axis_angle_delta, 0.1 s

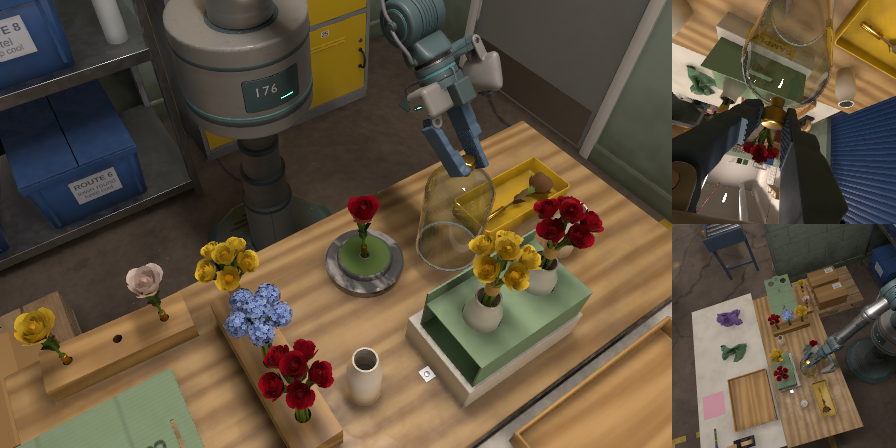R 720 109 275, 67 11 -73, -16 99 0, 27. Base. Camera 1134 -400 883, -54 32 -78, 52 85 -1

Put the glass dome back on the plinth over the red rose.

position: -0.6 -1.1 5.8; rotation: -0.02 -0.34 -0.94 0.9; gripper: 0.0
